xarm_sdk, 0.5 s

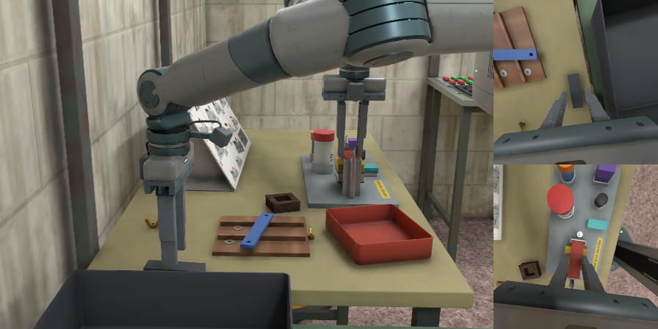R 384 -79 100, 0 -3 -100, -100 0 0, 29. L 715 322 44, 0 -1 -100, 9 100 -1, 45. Base. Camera 562 1195 454, 4 -96 -29, -100 -4 0
right.set_servo_cartesian([384.5, -79.2, 99.6, -180.0, -1.8, -90.1])
right.set_gripper_position(194)
left.set_servo_cartesian([715.0, 321.6, 43.9, -179.7, 0.2, 174.6])
left.set_gripper_position(296)
base.move(0.0, 0.0, 0.0)

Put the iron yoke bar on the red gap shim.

right.set_servo_cartesian([384.9, -79.4, 91.2, -179.9, -1.9, -90.1])
right.set_gripper_position(178)
left.set_servo_cartesian([714.7, 321.6, 44.2, -179.7, 0.2, 174.6])
